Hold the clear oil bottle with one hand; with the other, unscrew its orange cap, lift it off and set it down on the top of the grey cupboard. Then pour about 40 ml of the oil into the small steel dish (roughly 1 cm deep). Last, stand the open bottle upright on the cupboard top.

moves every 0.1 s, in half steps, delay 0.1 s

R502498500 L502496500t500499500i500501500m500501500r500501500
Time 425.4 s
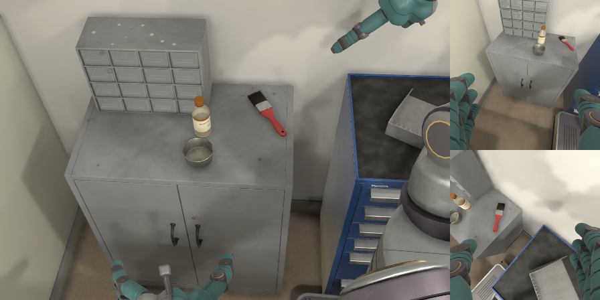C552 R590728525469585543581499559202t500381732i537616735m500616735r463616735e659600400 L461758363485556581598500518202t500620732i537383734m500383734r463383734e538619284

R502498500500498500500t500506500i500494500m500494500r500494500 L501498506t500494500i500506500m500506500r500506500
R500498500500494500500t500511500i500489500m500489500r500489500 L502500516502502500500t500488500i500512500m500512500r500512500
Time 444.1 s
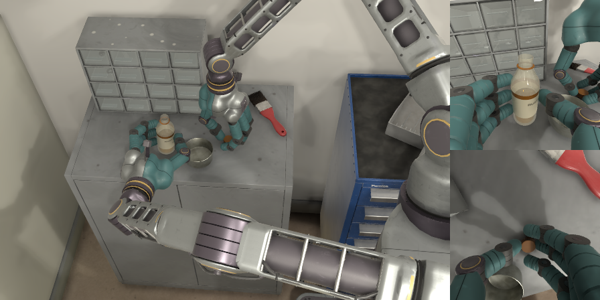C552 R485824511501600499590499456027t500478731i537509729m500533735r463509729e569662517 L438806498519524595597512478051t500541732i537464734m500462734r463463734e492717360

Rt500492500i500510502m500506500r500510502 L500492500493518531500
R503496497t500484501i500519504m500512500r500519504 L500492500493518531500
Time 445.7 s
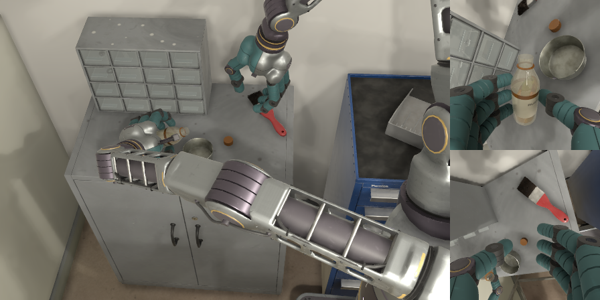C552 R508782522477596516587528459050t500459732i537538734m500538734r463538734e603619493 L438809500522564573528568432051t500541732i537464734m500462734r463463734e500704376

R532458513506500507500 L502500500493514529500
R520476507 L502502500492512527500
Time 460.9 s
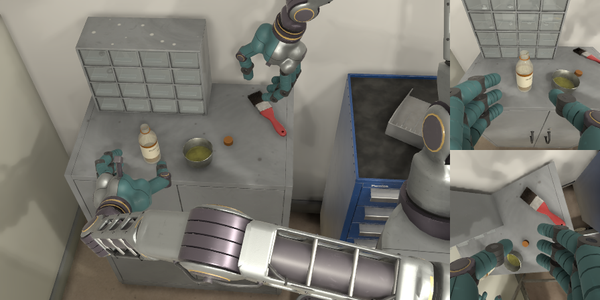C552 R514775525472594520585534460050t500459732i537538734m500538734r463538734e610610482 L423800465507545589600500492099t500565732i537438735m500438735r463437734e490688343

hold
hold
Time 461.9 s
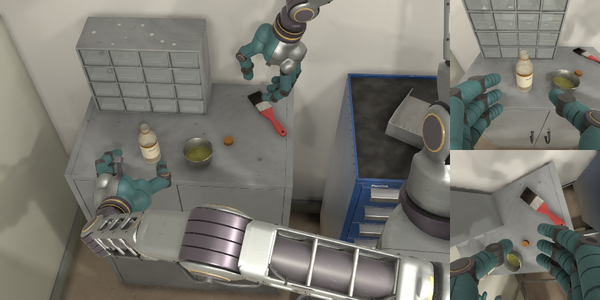C552 R514775525472594520585534460050t500459732i537538734m500538734r463538734e610610482 L423800465507545589600500492099t500565732i537438735m500438735r463437734e490688343

done
